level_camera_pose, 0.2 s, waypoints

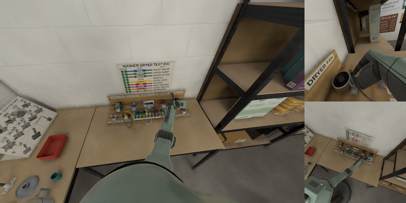R 284 773 739, -1 71 70, 100 2 0, 1, tips 19 42 148, 21 70 150, 9 54 75, -14 51 67. Base. Head -17 46. Camera 1667, 0 72 70, 100 0 0
R571693435499571570600502500001t500500500i500500500m500500500r500500500 B500500500 E500500

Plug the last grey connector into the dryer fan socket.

R571695435497571570600502503000t503525491i504475490
